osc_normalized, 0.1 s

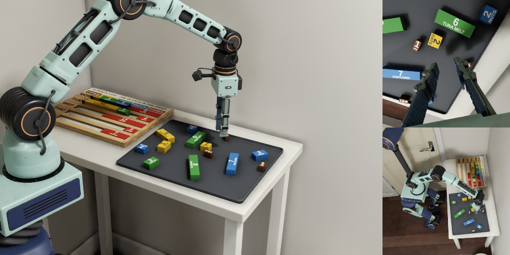R 609 -121 76, 0 1 -100, 59 81 1, 35. Base. Camera -548 -1069 845, 65 60 -46, 69 -73 1

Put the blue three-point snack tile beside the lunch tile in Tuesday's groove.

[0.031, -0.143, -0.013, -0.005, -0.002, 0.061, 0.49, 0.000, 0.000, 0.000]
